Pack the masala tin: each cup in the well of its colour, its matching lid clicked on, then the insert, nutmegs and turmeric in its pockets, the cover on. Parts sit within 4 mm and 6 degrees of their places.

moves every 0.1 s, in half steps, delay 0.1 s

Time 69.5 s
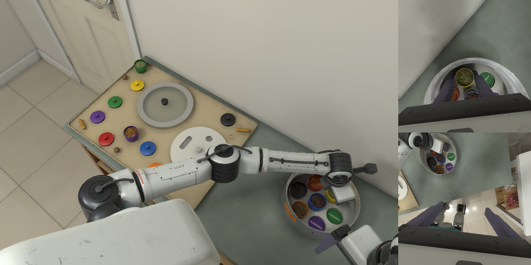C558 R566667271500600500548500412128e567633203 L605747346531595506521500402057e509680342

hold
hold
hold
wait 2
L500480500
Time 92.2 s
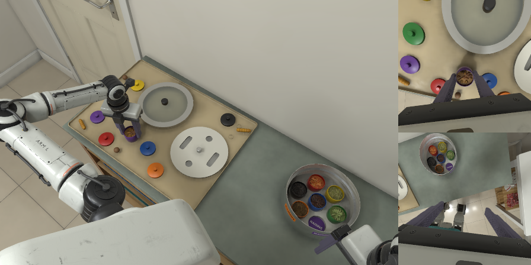C558 R566667271500600500548500412128e567633203 L427743403500600500598500480053e377650354

L563452468500500500500
L579460458
L587470453500498500500
L590478452e527522542
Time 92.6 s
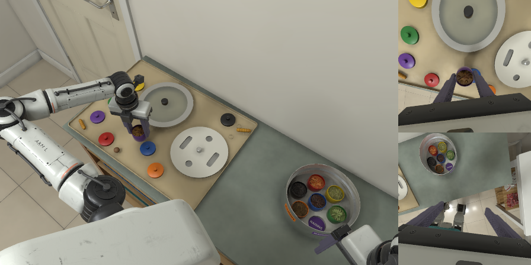C558 R566667271500600500548500412128e567633204 L444734395499600501598501480053e380650358

L592484452498498499500e537534552
L594488453
L594490453499498497500
L592490451
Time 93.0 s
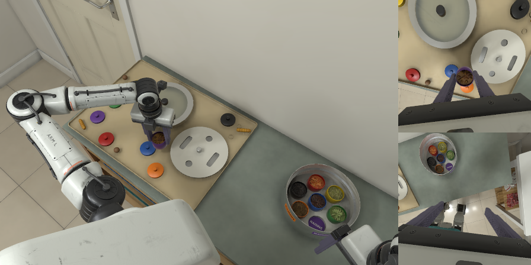C558 R566667271500600500548500412128e567633204 L461731386499600500598501481053e391658371

L592490451500498500500
L592492452500498500500
L594492453
L594492451499498497500
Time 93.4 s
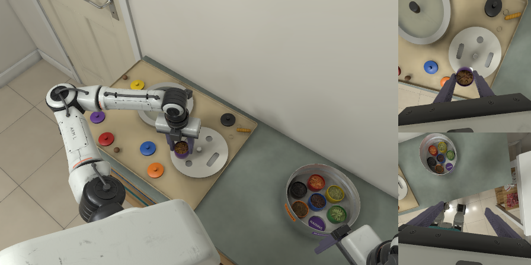C558 R566667271500600500548500412128e567633203 L482729375499600500599501483053e411670383

L592492451
L592492452500498500500
L592490451e618530509
L592492451e613508500
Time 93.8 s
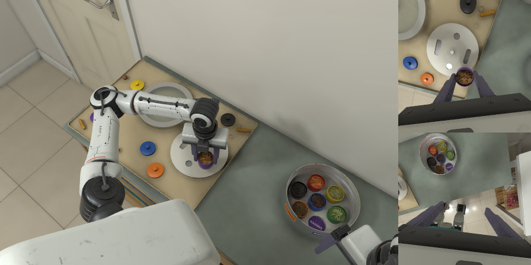C558 R566667271500600500548500412128e567633203 L505727363499600500599501484053e437679388

L592492451501498498500e606492494
L592492451e600482487
L592490451e596476482
L592490451499498497500e595474473
